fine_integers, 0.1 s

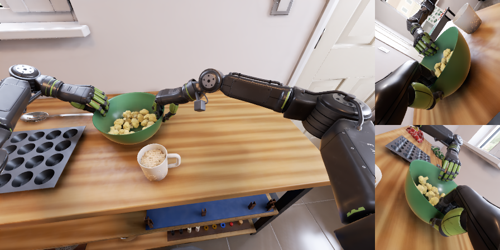R 532 32 77, 9 32 -94, 23 91 34, 0, tips 16 38 124, 23 50 124, 4 52 125, -12 54 121, -27 60 109. L 590 257 75, 17 -39 -91, 25 91 -34, 0, tips 15 -44 123, 22 -56 125, 4 -56 125, -12 -60 121, -27 -65 109. Base. Head -7 43. Camera 103 -10 435, 73 -9 -68, -12 -99 0
53162,3156,7700,3857,30189,5233,0,1571,3805,12406,2278,5024,12432,367,5170,12455,-1196,5352,12126,-2661,6036,10887,59011,25668,7502,3192,28509,-5530,0,1526,-4357,12287,2187,-5589,12470,382,-5639,12466,-1241,-6047,12115,-2712,-6461,10892,0,0,0,-1209,7502

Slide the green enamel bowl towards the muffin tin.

53139,3185,7296,3962,30225,5247,0,1571,4705,12106,2178,4624,12232,368,4970,12355,-1196,5152,12026,-2661,5936,10887,59096,25695,6785,3082,28654,-5468,0,1626,-5057,11987,2087,-5189,12270,382,-5439,12366,-1241,-5947,12115,-2712,-6362,10892,-14,-14,0,-1206,7501
